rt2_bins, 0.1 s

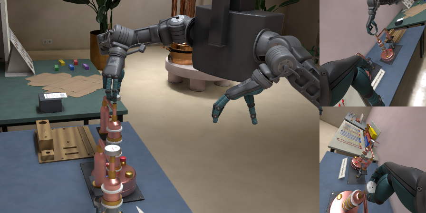R 510 -129 379, 2 0 -100, 85 52 1, 33, tips 14 23 124, 23 71 125, 6 71 125, -10 43 56. L 390 300 397, 0 0 -100, -58 82 0, 96, tips 15 12 123, 21 -106 124, 4 -106 125, -13 -107 122. Base. Camera 1390 920 851, -68 -64 -35, -70 71 5

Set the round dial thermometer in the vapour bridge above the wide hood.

0 128 128 128 128 128 128 204 125 110 135 130 138 131 128 137 132 128 128 128 128 128 128 128 128 128 0 128 128 128 128 128 128 128 128 128 128 128 128 128 128 128
